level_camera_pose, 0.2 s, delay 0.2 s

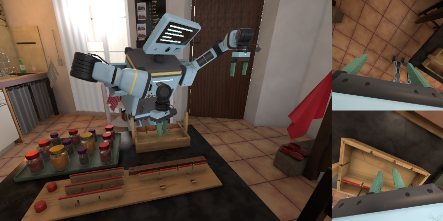R -22 346 656, -1 100 0, -66 -1 -75, 26. L 437 93 927, 0 100 0, -84 0 -55, 110. Base. Camera 1172, 0 33 94, 100 1 0
R495587414499600500434499425026 L609523482500600500416500445110 B500500500

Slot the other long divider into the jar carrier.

R499587395499600499400499491026
